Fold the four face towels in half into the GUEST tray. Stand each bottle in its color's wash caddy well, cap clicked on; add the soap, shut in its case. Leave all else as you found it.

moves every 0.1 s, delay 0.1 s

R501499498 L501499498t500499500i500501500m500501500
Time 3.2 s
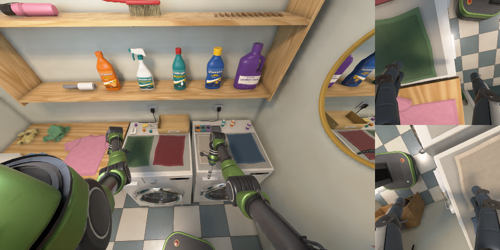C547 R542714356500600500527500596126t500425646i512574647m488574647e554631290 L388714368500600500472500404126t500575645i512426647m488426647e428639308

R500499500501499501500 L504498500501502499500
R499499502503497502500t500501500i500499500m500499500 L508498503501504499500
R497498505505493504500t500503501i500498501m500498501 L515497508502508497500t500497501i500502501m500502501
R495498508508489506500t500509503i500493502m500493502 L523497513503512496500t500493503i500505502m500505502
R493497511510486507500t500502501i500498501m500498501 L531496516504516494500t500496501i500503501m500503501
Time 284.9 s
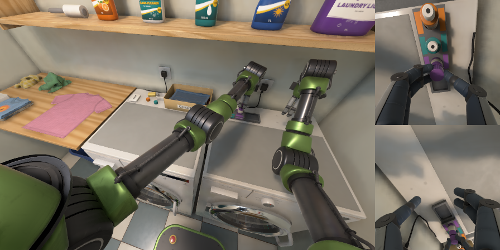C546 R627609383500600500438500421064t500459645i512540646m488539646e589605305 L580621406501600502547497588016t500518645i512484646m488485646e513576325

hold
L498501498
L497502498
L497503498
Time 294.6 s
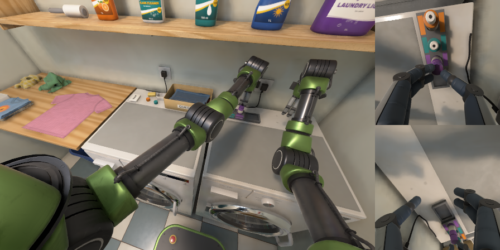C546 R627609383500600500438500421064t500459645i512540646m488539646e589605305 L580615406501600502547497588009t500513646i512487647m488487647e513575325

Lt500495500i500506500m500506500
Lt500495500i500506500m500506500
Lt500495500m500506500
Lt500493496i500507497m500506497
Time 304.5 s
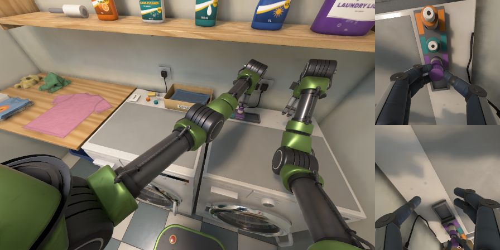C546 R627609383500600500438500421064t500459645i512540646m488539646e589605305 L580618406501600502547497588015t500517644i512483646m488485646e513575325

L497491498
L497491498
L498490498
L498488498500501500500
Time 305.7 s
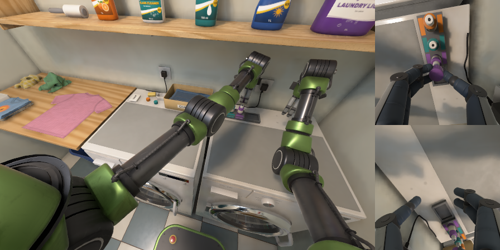C546 R627609383500600500438500421064t500459645i512540646m488539646e589605305 L580612407501600501549498587015t500517644i512483646m488485646e513569326

L498507497t500472485i500528486
L498508498
L497510497499501500500
L497509498
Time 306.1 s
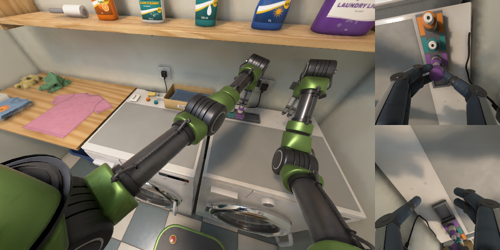C546 R627609383500600500438500421064t500459645i512540646m488539646e589605305 L580615407500600501550499587015t500517644i512483646m488485646e513567326

L497507497
L497504497
hold
L497500497
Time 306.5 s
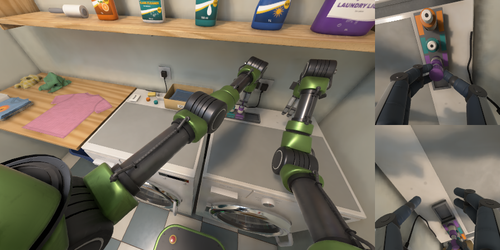C546 R627609383500600500438500421064t500459645i512540646m488539646e589605305 L580617407500600500550500586015t500517644i512483646m488485646e513565326

hold
hold
L497500497
L497501497
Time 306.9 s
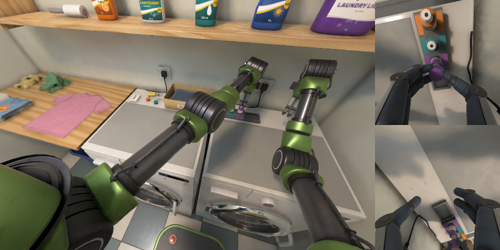C546 R627609383500600500438500421064t500459645i512540646m488539646e589605305 L580617407500600500550500586015t500517644i512483646m488485646e513565326

L497503497
Re500498501 L497504497e499509500
L496504497e499513499
L496505496
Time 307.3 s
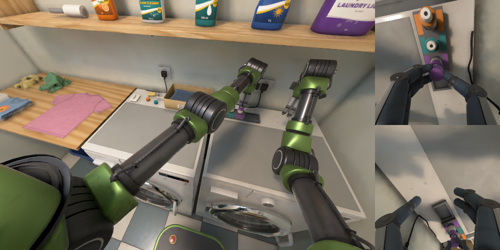C546 R627609383500600500438500421064t500459645i512540646m488539646e589605305 L580618407500600500550500586015t500517644i512483646m488485646e513565326

L496505497
L497505497
L497504497
L497503497
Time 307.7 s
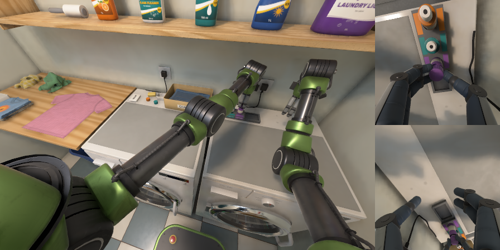C546 R627609383500600500438500421064t500459645i512540646m488539646e589605305 L580620406500600500550500586015t500517644i512483646m488485646e513568326

hold
hold
hold
L497502497
L497504497
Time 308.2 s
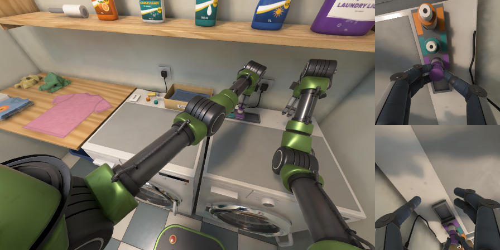C546 R627609383500600500438500421064t500459645i512540646m488539646e589605305 L580621407500600500550500586015t500517644i512483646m488485646e513568326

L497505497
L497506497
L497507497
L497508497
hold
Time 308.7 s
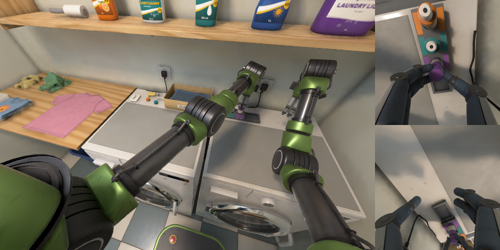C546 R627609383500600500438500421064t500459645i512540646m488539646e590605305 L580621407500600501550499586015t500517644i512483646m488486646e513569326

L497508497
hold
hold
L497509498
L497510498
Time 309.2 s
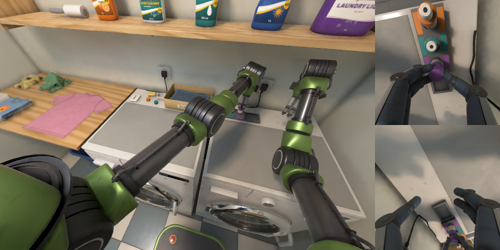C546 R627609383500600500438500421064t500459645i512540646m488539646e590605305 L580621407500600501550499586015t500517644i512484646m488486646e513569326

L496512497
L496513497
hold
Lt500470484i500524490m500524489
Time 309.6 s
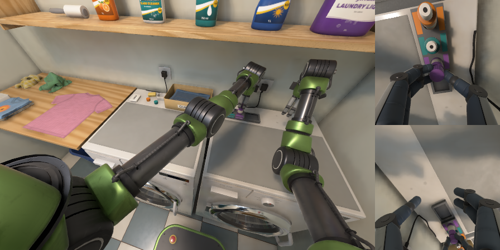C546 R627609383500600500438500421064t500459645i512540646m488539646e590605306 L580621407501600501550499586015t500518644i512484645m488487645e513570327

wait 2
L497513498
L497514498
L497515497
L497516497
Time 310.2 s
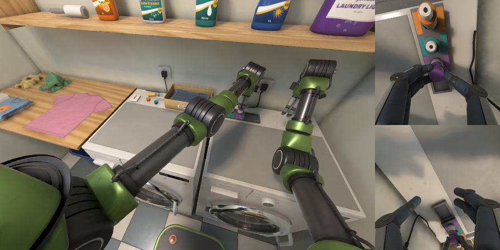C546 R627609383500600500438500421064t500459645i512540646m488539646e590605306 L580621407501600501550499586015t500517644i512484645m488486645e513569327

hold
hold
L497515498
L497514498
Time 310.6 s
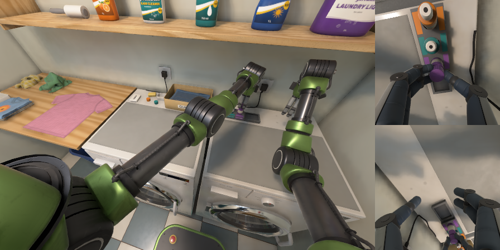C546 R627609383500600500438500421064t500459645i512540646m488539646e590605306 L581621407501600501550498586015t500517644i512484645m488487645e514569327

L497512498
L497510497
L497508497
L497506497
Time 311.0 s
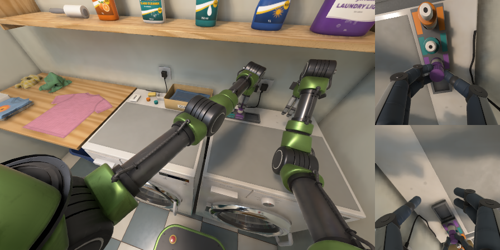C546 R627609383500600500438500421064t500459645i512540646m488539646e590604306 L580621407501600501550499586015t500517644i512484645m488486645e513568327

L497503497
L497502497
L497501498
L497500498
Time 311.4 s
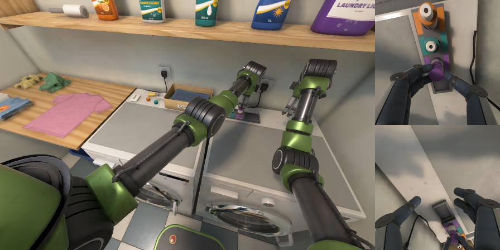C546 R627609383500600500438500421064t500459645i512540646m488539646e590604305 L580621407500600500550499586015t500517644i512484646m488486646e513570326

Li500525488m500525488
L497500497
hold
hold
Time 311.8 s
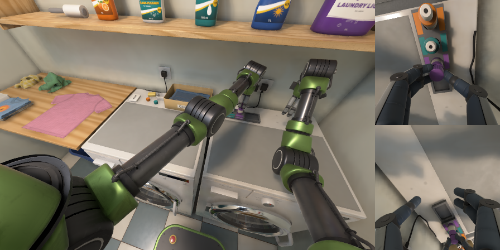C546 R627609383500600500438500421064t500459645i512540646m488539646e589604305 L580621406500600500550500587015t500517644i512484646m488486646e513569326

hold
hold
L497499497
L497498498
L497497498
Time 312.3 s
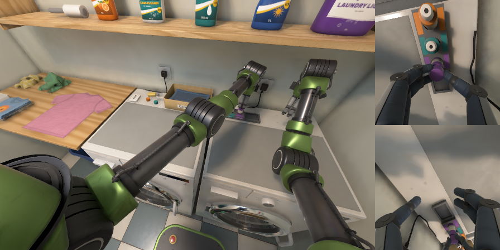C546 R627609383500600500438500421064t500459645i512540646m488539646e589605305 L580621406500600500550500586015t500517644i512484646m488486646e513570326

L497496498
L497496497
hold
hold
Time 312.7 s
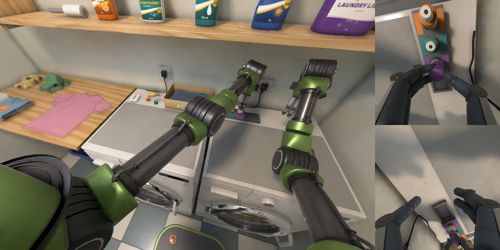C546 R627609383500600500438500421064t500459645i512540646m488539646e589605305 L580620406500600500550500587015t500517644i512483646m488486646e513569326

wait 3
L497501497
L497502497t500477489i500520491m500520491
L497502497t500492497i500507498m500507498
Lt500501500i500499500m500499500
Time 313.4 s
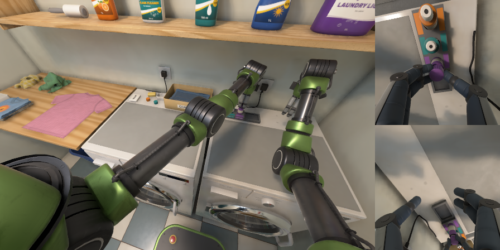C546 R627609383500600500438500421064t500459645i512540646m488539646e589605305 L580620406500600500550500586015t500517644i512483646m488486646e513569326

Lt500502500i500498500m500498500
Lt500503500i500497500m500497500
Lt500503500i500497500m500497500
Li500497500
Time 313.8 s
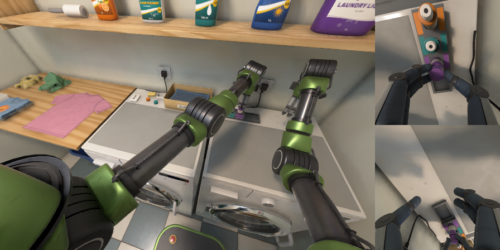C546 R627609383500600500438500421064t500459645i512540646m488539646e589605305 L580621406500600500550500586021t500520644i512481646m488483646e513570326

Li500497500m500496500
Lt500501501m500495500
Lt500502501i500498500
Lt500502501
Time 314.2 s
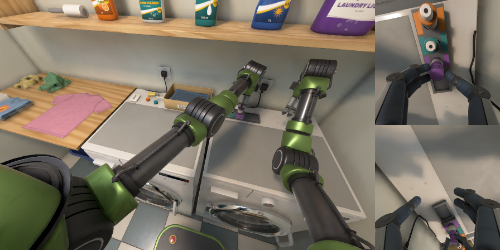C546 R627609383500600500438500421064t500459645i512540646m488539646e589605305 L580621406500600500550500586028t500523644i512477646m488478646e513570326

hold
Lm500499500
Lt500501500
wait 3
L497498497
L497496497
L497494497
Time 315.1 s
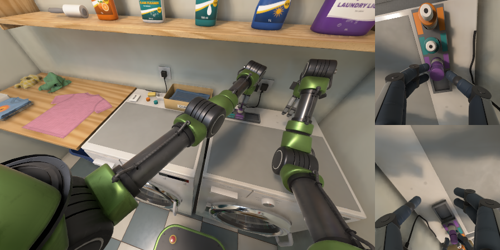C546 R627609383500600500438500421064t500459645i512540646m488539646e589605305 L580620406500600500550500586031t500525645i512477646m488476647e513570326

L496493497501499500500
L496492497
L496492497501499499500
L497490498
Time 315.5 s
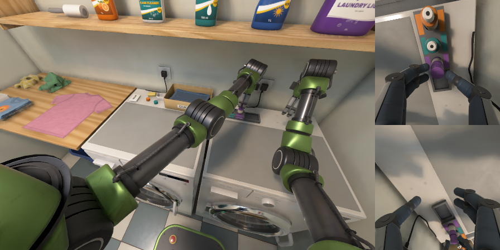C546 R627609383500600500438500421064t500459645i512540646m488539646e589605305 L580618406500600501549499587031t500525645i512477646m488476647e513571326

L496491498
L496489498501499499500
L495489498
L490489499501497500500
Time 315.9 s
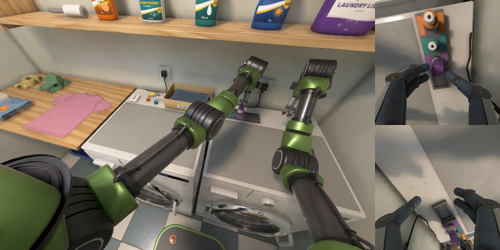C546 R627609383500600500438500421064t500459645i512540646m488539646e589605305 L579615406501600502549498587031t500525645i512477646m488476647e513573326

L484489501501496500500
L476491503501495500500
L470491505501494500500
L465494506500493500500
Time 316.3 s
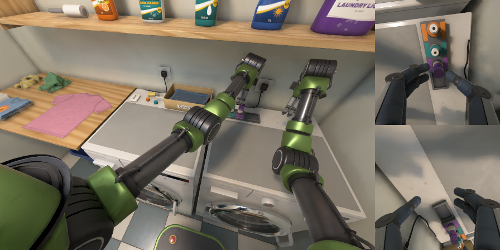C546 R627609383500600500438500421064t500459645i512540646m488539646e589605305 L574612407501600503545497589031t500525645i512477646m488476647e511579326

L462495507500492500500
L458497508500491500500
L453497510500490500500
L448498512499490500500
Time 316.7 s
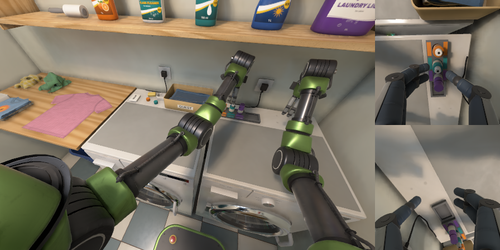C546 R627609383500600500438500421064t500459645i512540646m488539646e589605305 L561610410501600503536496593032t500525645i512477646m488476647e507587328

L444499513499490500500
L440499514499490500500
L438499514499490501500
L436498515500489501500
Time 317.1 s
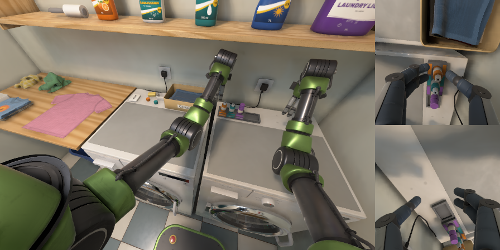C546 R627609383500600500438500421064t500459645i512540646m488539646e589605305 L542610415501600503524497597032t500525645i512477646m488476647e498595331

L435498516500489501500
L435499516500489500500
L439499514499490500500
L457499509
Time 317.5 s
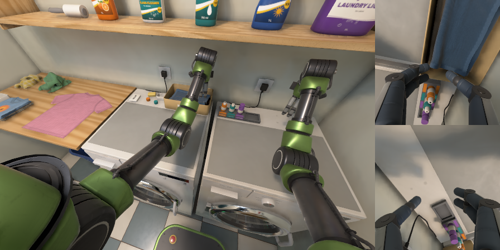C546 R627609383500600500438500421064t500459645i512540646m488539646e590605305 L520610421500600503511497599032t500525645i512477646m488476647e488600334

L478499504
hold
hold
L500499499
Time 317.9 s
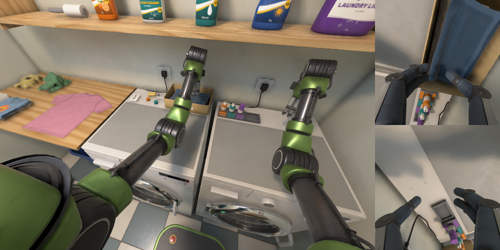C546 R627609383500600500438500421064t500459645i512540646m488539646e590605305 L513610422500600502507498600032t500525645i512477646m488476647e484601336

hold
hold
L498500499
hold
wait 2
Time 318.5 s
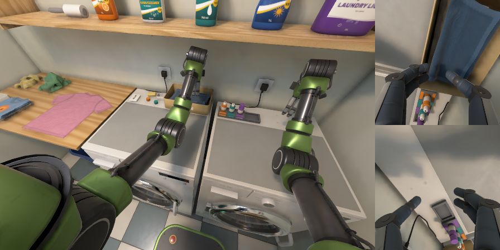C546 R627609383500600500438500421064t500459645i512540646m488539646e590605305 L512610423500600502507498600032t500525645i512477646m488476647e483601336

L480499504500496500500
L461499509500492500500
L447499513500490500500
L444500513500491500500
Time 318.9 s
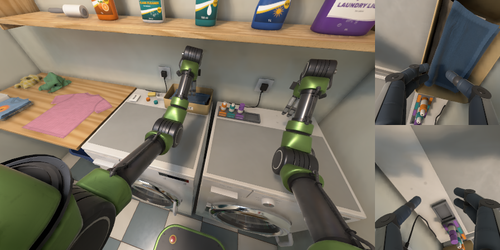C546 R627609383500600500438500421064t500459645i512540646m488539646e589605305 L505610425500600502502498600032t500525645i512477646m488476647e481601337

L444500513500491500500
L444501513500491500500
L444501513499491500500
L444502513499491500500
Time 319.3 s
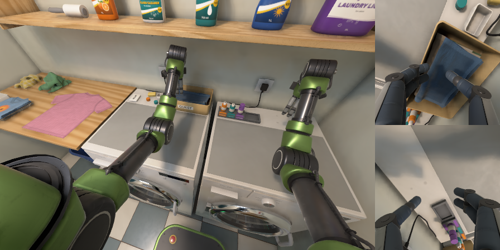C546 R627609383500600500438500421064t500459645i512540646m488539646e590605305 L483611430500600501490499599032t500525645i512477646m488476647e469601340

L446503513500491500500
L448504512500491500500
L452505511500491500500
L456505510500491500500
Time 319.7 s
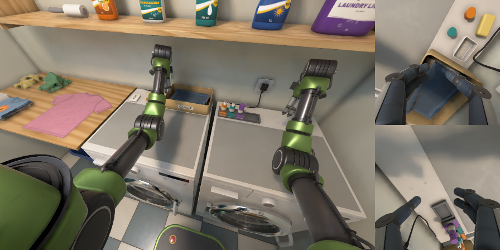C546 R627609383500600500438500421064t500459645i512540646m488539646e590605305 L467612434500600501480500598032t500525645i512477646m488476647e463600342

L462506508500491500500
L467506507500492500500
L474507505500493500500
L479509504500494500500
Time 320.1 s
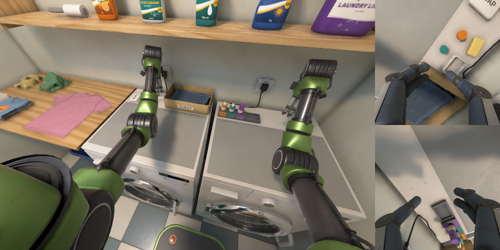C546 R627609383500600500438500421064t500459645i512540646m488539646e590605305 L454614437501600500470500595032t500525645i512477646m488476647e456598343

L484513503499495500500
L487515502499496500500
L489517502
L491517501500498500500
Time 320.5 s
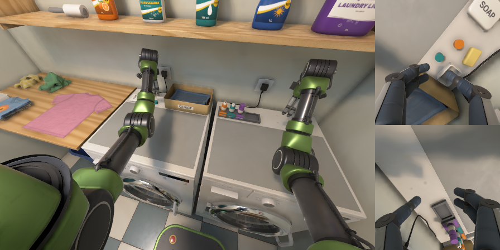C546 R627609383500600500438500421064t500459645i512540646m488539646e590605305 L449619439501600499465501594032t500525645i512477646m488476647e453598344

L493517501500498500500
L495516500500498500500
L497514499500498500500
L498512499500498500500
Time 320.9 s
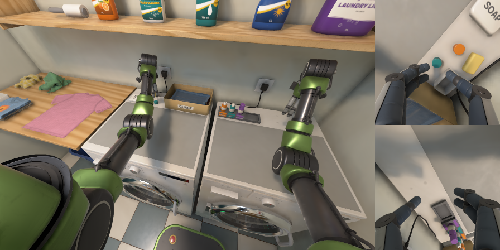C546 R627609383500600500438500421064t500459645i512540646m488539646e590605305 L446625440501600499463502593032t500525645i512477646m488476647e452599343

L499509499
L499507499
L500504499
hold
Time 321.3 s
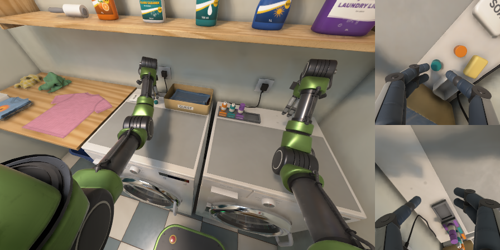C546 R627609383500600500438500421064t500459645i512540646m488539646e590605305 L446629440501600498461502592032t500525645i512477646m488476647e451601342

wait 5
L501498498
hold
hold
hold
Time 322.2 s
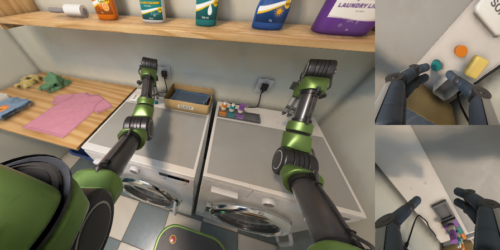C546 R627609383500600500438500421064t500459645i512540646m488539646e590605305 L446629440501600499461502592032t500525645i512477646m488476647e452601342

L500501498
L500504498
L501508498
L501511498
L501513498
